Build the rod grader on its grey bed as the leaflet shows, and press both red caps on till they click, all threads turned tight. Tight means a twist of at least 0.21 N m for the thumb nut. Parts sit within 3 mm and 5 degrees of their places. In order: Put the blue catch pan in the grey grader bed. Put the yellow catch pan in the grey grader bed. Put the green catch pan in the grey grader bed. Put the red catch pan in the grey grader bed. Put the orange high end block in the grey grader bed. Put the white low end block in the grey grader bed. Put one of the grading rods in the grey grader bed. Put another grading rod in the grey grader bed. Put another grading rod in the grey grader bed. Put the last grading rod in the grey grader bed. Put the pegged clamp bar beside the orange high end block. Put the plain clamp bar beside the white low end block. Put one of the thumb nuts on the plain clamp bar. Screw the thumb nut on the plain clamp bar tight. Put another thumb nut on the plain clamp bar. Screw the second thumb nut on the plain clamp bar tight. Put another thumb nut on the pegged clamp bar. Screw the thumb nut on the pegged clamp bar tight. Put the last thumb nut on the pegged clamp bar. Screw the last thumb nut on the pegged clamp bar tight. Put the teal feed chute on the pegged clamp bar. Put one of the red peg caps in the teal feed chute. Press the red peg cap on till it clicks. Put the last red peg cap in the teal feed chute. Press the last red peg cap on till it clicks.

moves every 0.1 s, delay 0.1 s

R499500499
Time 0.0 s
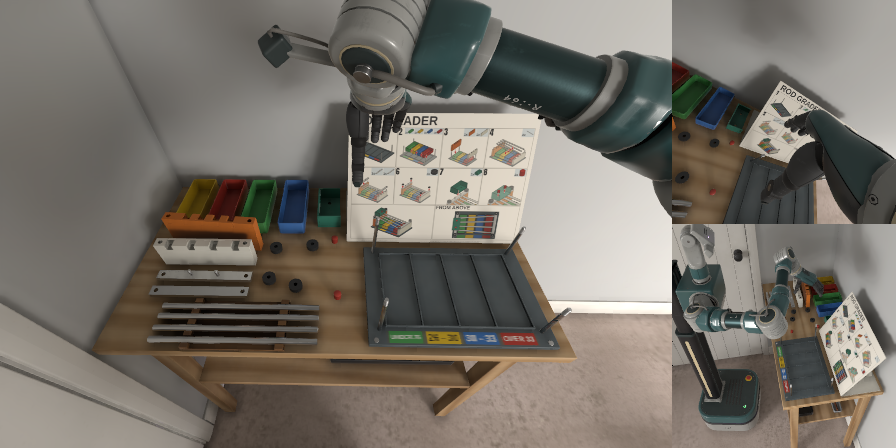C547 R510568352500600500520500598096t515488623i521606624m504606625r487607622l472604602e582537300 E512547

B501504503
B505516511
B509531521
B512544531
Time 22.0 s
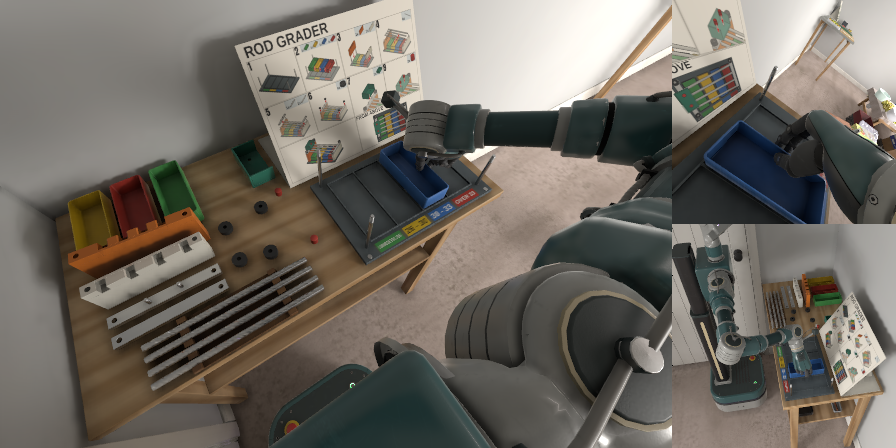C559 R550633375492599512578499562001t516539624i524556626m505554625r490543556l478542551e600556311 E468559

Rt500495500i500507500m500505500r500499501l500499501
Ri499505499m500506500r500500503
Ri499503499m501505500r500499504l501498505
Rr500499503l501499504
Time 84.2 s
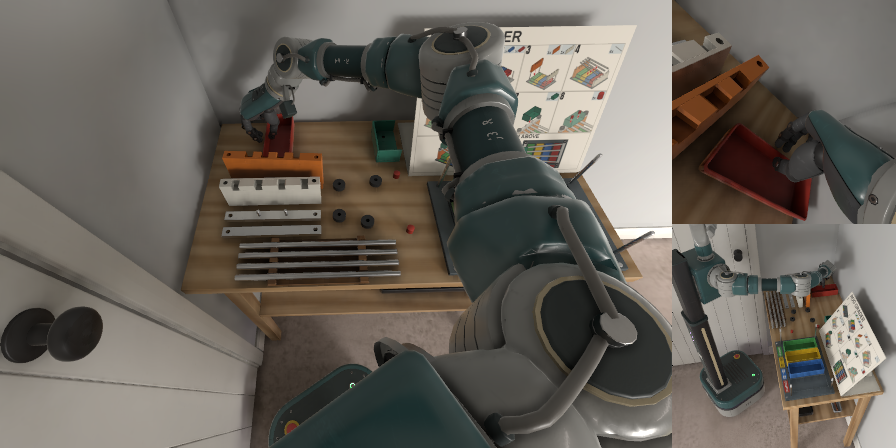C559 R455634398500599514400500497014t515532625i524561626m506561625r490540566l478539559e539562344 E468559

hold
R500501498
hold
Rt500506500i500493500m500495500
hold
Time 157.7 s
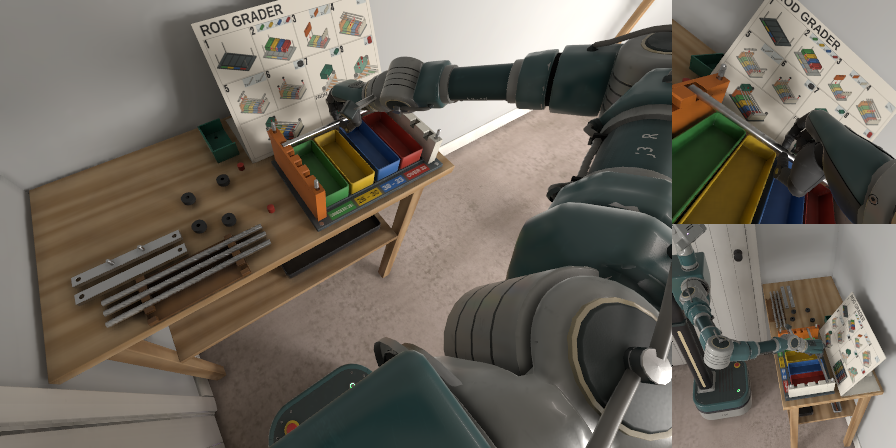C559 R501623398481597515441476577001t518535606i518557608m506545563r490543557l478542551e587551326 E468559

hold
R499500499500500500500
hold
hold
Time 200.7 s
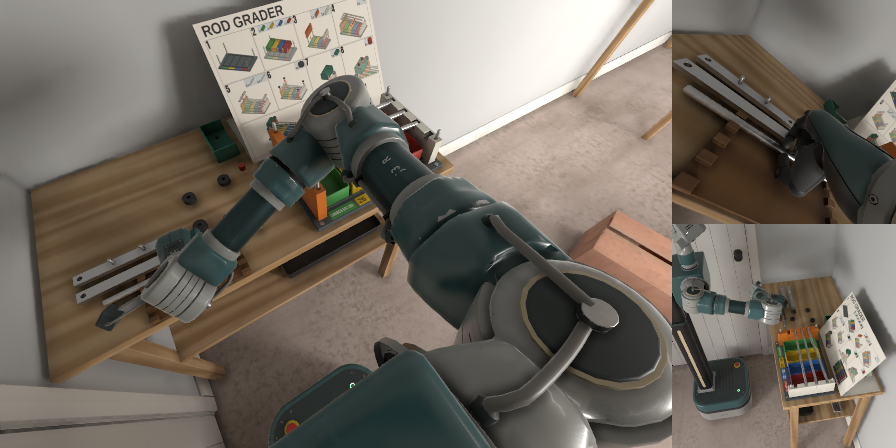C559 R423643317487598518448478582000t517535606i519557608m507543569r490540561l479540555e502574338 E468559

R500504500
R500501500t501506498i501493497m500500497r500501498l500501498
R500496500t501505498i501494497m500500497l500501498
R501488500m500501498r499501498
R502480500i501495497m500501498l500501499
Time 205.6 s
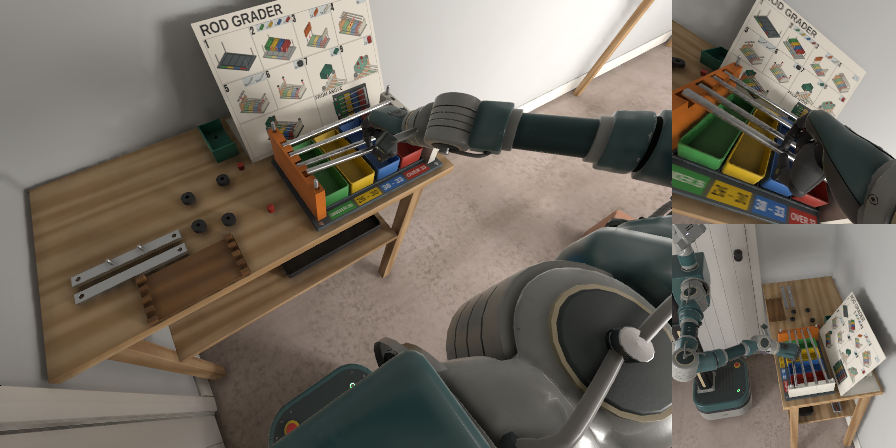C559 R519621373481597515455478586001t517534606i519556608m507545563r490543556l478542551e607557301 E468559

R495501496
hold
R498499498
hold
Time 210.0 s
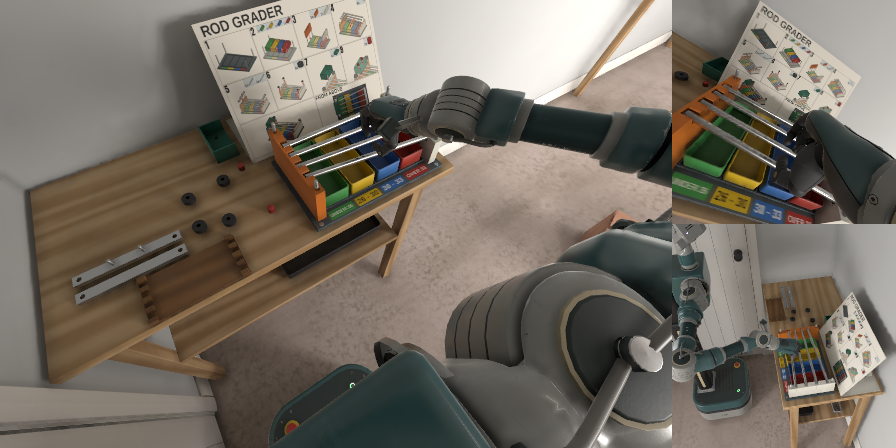C559 R518614372478597514455478587008t518531606i518564608m506544574r490540566l479539559e608558300 E468559

hold
Rt500499502i500501502m500500501
Rt500494508i499509510m500500511
Rt501479517i501524517m498514535
Rt501466516i504535514m498537547
Rt498466509i504529506m500558538
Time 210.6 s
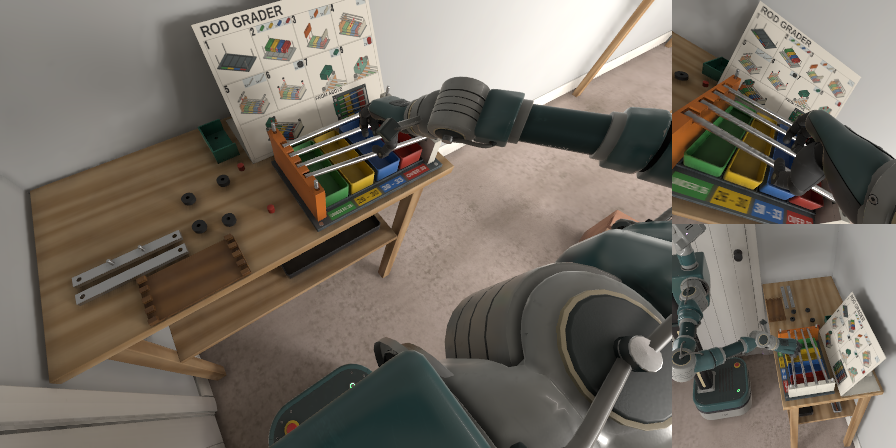C559 R518614372478597514455477586021t518524615i517575619m506544588r490540566l479539559e608558300 E468559

Rt498477501i505514500m502544518
Rt497489498i504506498m502529502
Rm501512499
hold
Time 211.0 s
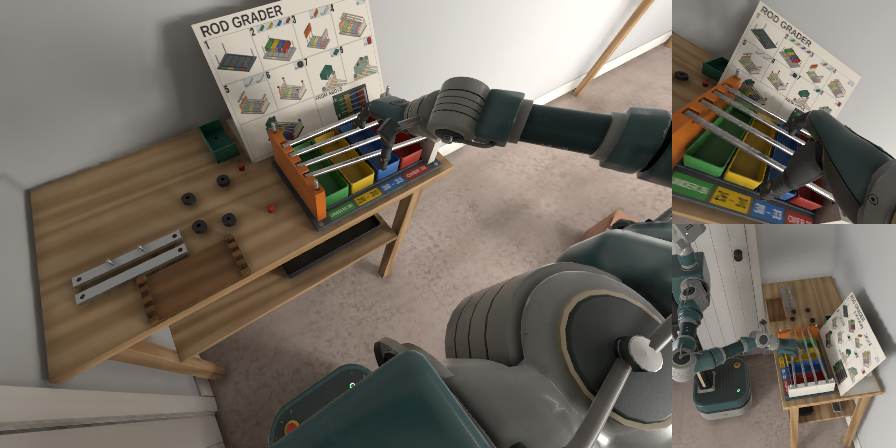C559 R518614372478597514455477586096t516489623i523602625m506602626r490540566l479539559e608558300 E468559

hold
R499494499
R499488499
R500477496
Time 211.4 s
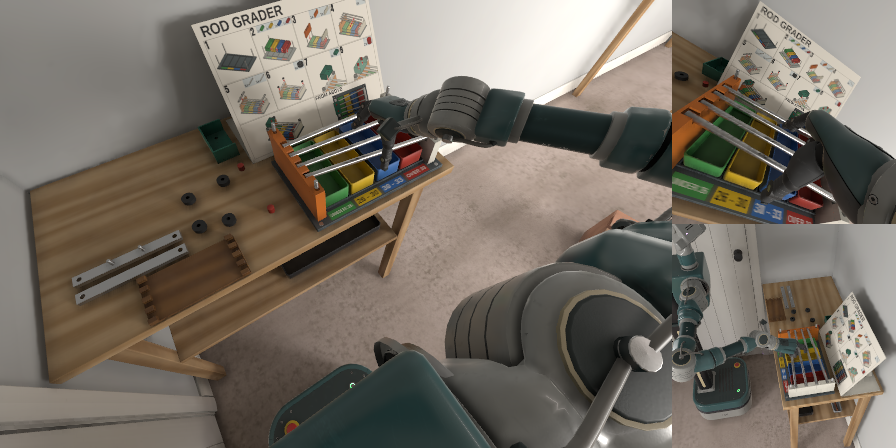C559 R518613372478597514455477587096t515488623i524601626m506606625r490540566l479539559e608558300 E468559

R500468494
R500465496
R500468499
R500476501
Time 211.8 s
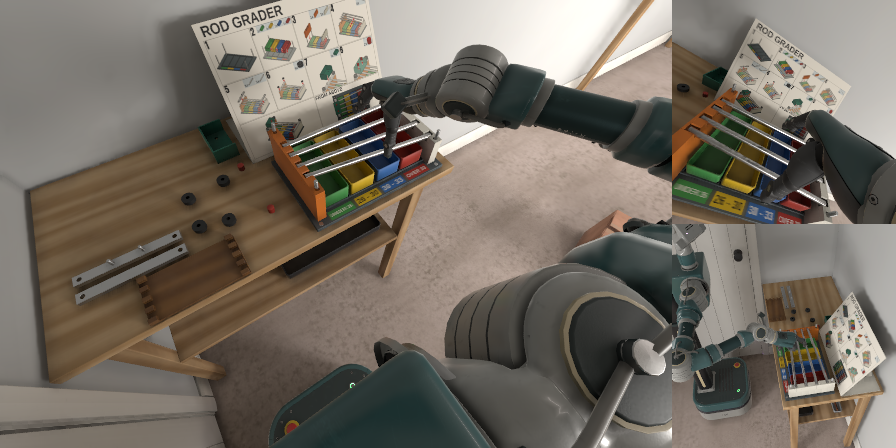C559 R518601371478597514455477586096t515488623i524601626m506606625r490540566l479539559e609558298 E468559

R499484502
R499492502
hold
hold
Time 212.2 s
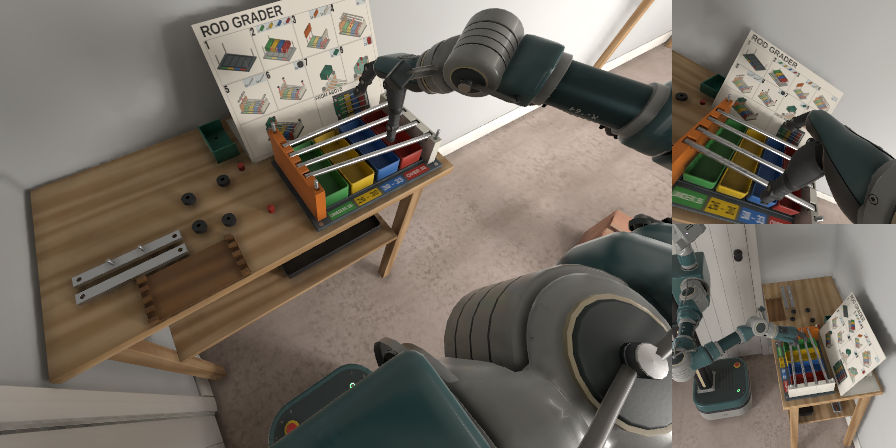C559 R518594372478597514455477587096t515488623i524601626m506606625r490540566l479539559e608557298 E468559

hold
R498499498
R494498498499499499500
R486497497498499496500
R476495495497499494500
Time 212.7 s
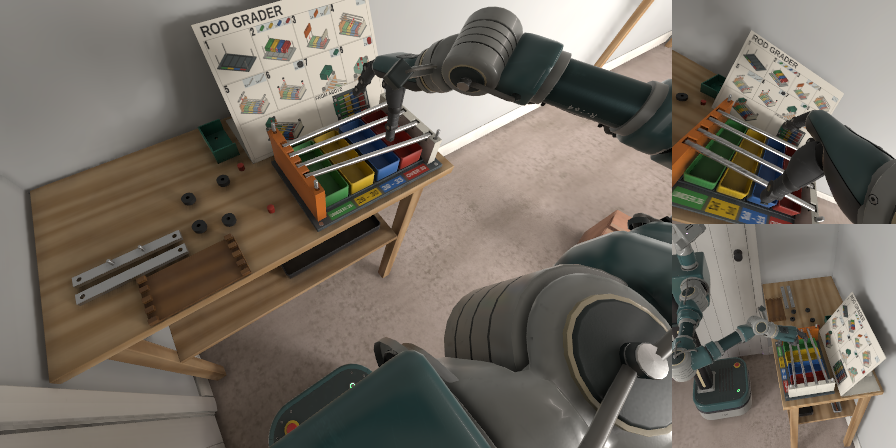C559 R516593372479597513454479586096t515488623i524601626m506606625r490540566l479539559e607557302 E468559

R468494492496498492500
R463493488495498492500
R460493485495498492500
R460494483496498492500e467495537
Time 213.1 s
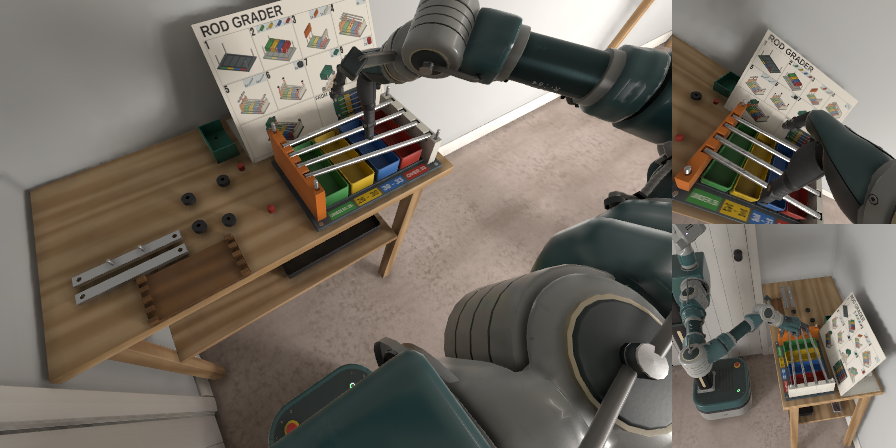C559 R503591368490599506451490586096t515488623i524601626m506606625r490540566l479539559e596552317 E468559

R463494482497498493500e467501533
R469496482497499495500e470503526
R478496485498500497500e479501517
R487497490499500498500e487501510
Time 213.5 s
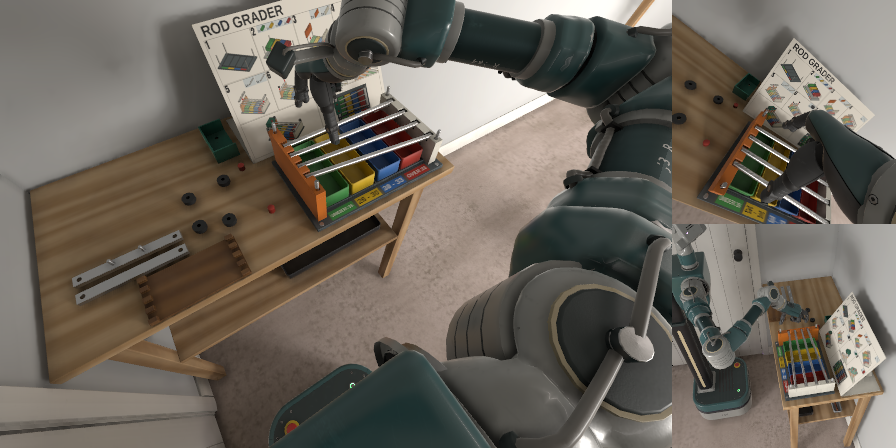C559 R490589362498600501448498586096t515488623i524601626m506606625r490540566l479539559e585552327 E468559

hold
hold
hold
hold
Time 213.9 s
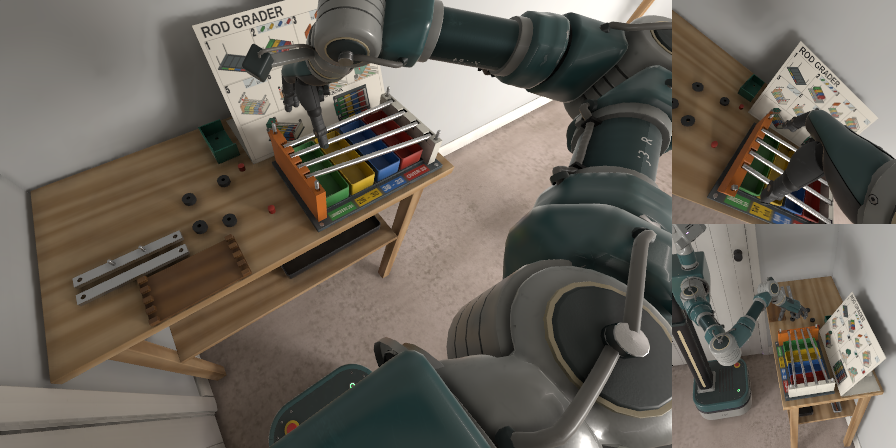C559 R486589360500600500448500586096t515488623i524601626m506606625r490540566l479539559e581553330 E468559

R498494498t500503501i500500499m500497500
R494488496t500508502i500494500m500491500
R481487491t500511501i500492499m500488500
R467490485t500512501m500488500
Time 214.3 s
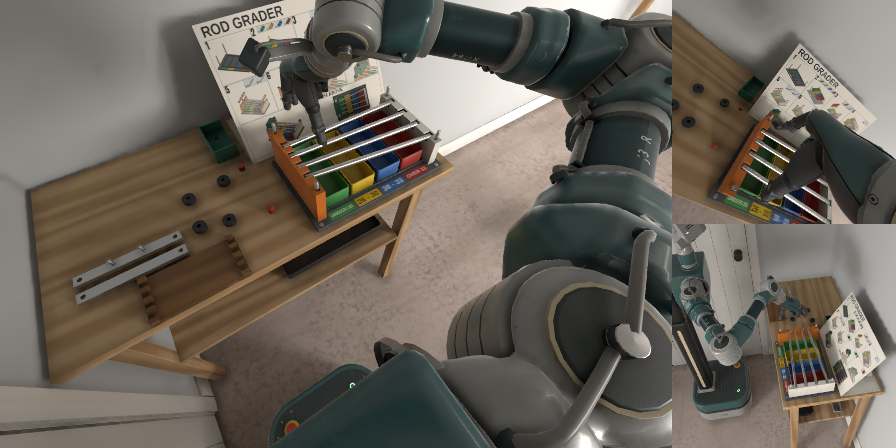C559 R485587359500600500448500586096t515490624i523599626m506603625r490540566l479539559e580552331 E468559

R457499481t500511500i500492499m500488500
R453508479t500510500i500489500m500488500
R452514479t500510499i500487500m500488500e454499518
R452516479t500510500i500488500m500488500
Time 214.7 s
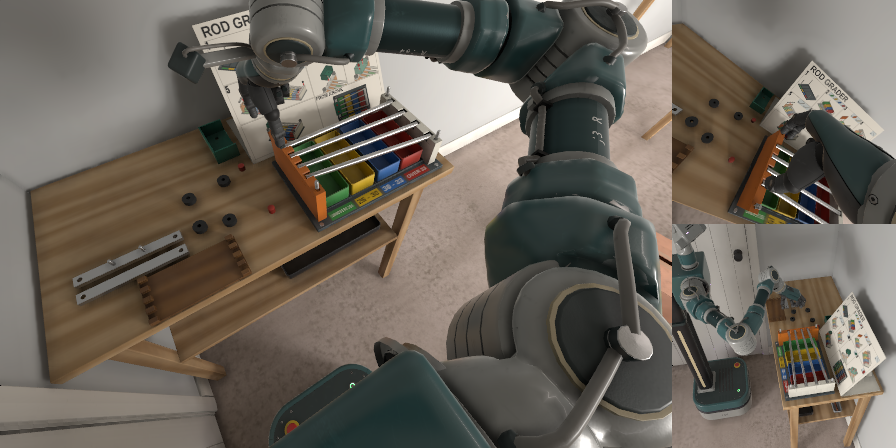C559 R469586352500600500448500586068t515505625i523587625m506587625r490540566l479539559e563551340 E468559

R453517479501499501500t500510500i500488500m500488500
R454520478t500510500i500494500m500493500
R456523479t500510500i500495500m500495500
R457526480t500500499i500499500m500499500
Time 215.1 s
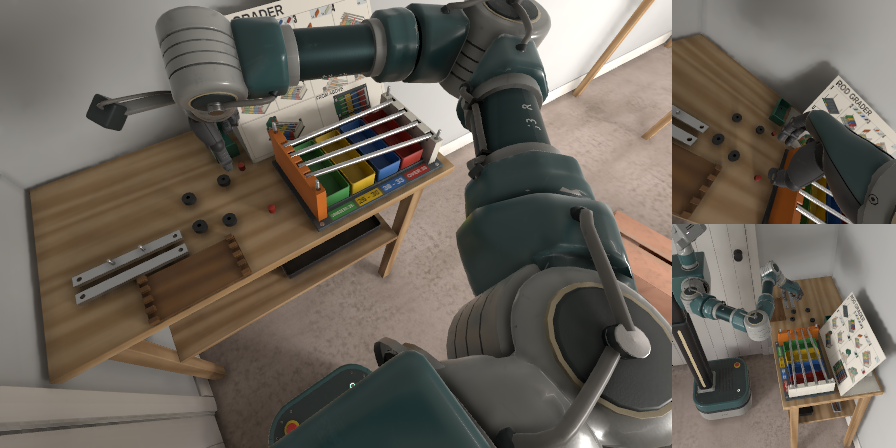C559 R446595342500600500448499585039t515518624i523573625m506573625r490540566l479539559e536553345 E468559

R457527480t500504499i500495499m500495499r500500498l500501498
R458527480t500502500i500498500m500498500r500500501l500500501
R458527480i500499500r499500500l500500501
R458528480t500500501r500500501
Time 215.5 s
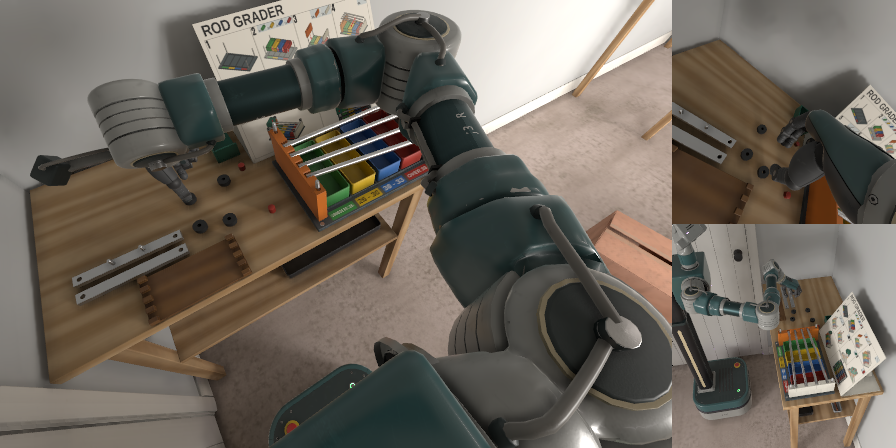C559 R430605335500600500448500585032t515522624i523569625m506569625r490540565l479539558e521558344 E468559

R457527480t500501500m500499500
R457527480m500501500
R458528480
R459529481m500501500
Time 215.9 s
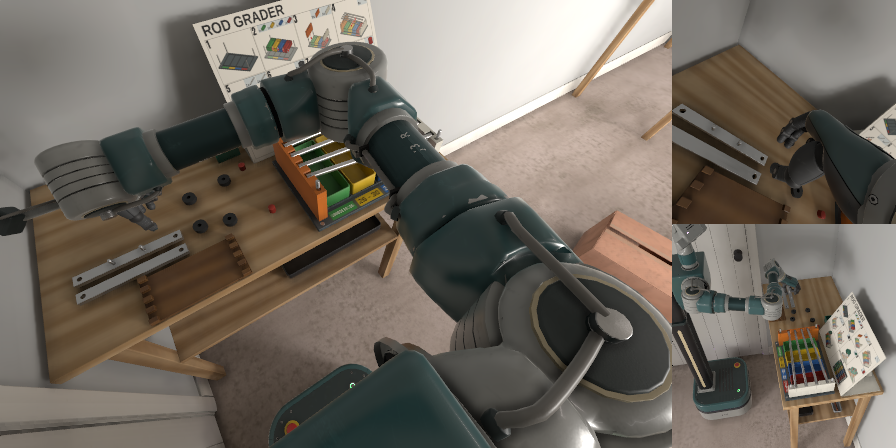C559 R411618327500600500448500585031t515523624i523570625m506569625r490540566l479539560e502564339 E468559

R463528483
R469525485
R481520490
R492514495
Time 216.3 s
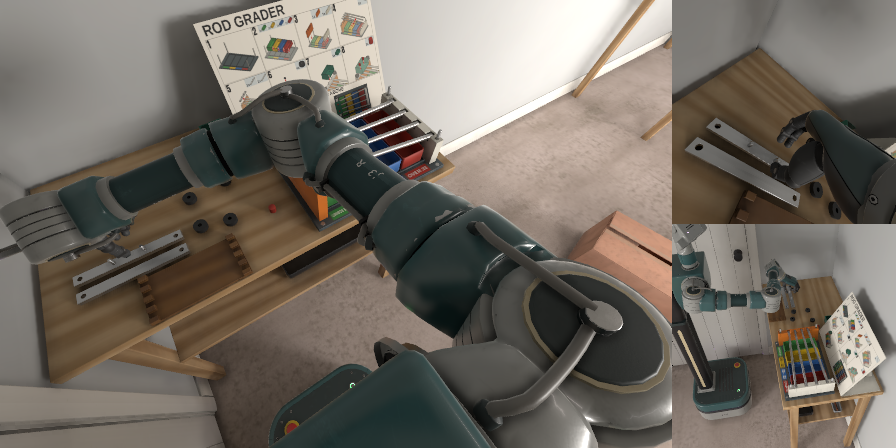C559 R395630320500600500448500585032t515524624i523570625m506570625r490540566l479539560e486571329 E468559

R498507499
hold
hold
hold
